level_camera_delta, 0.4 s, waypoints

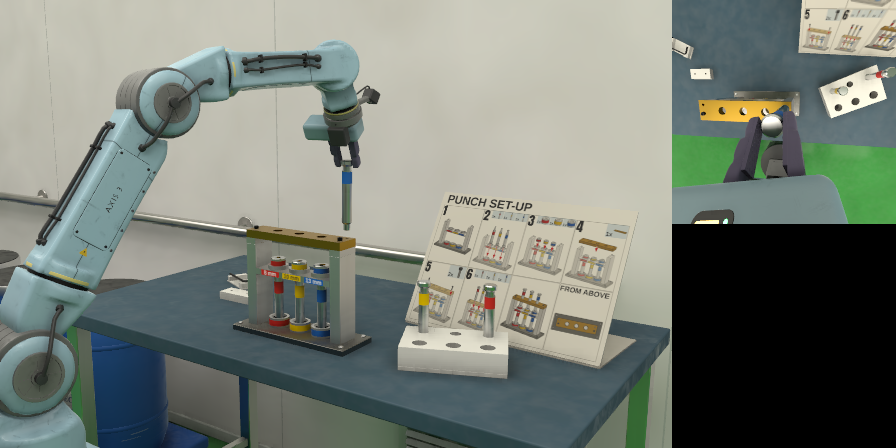R 31 136 1379, 19 87 45, 91 1 -41, 24. Base. Camera 497, 0 18 98, 100 0 0

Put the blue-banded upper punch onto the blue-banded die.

R451512519500494501476 B500500500
